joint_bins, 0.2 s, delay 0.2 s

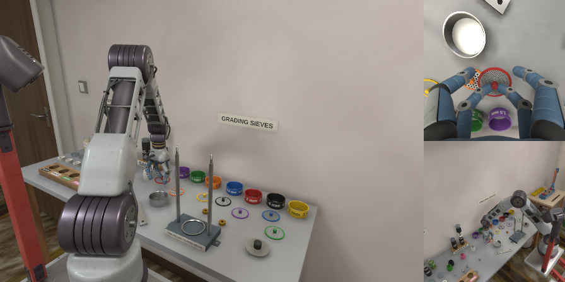R joints -29 36 102 1 42 -62, 765 275 77, 0 1 -100, 0 100 1, 65, tips 18 -41 147, 18 41 146, -18 11 147, -18 -12 147. Torso joints 430. Base. Camera 6 -414 599, 83 46 -32, 49 -87 3

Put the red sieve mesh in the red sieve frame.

145 128 128 128 128 111 132 128 128 128 128 128 128 128 128 128 128 128 128 128 128 128 128
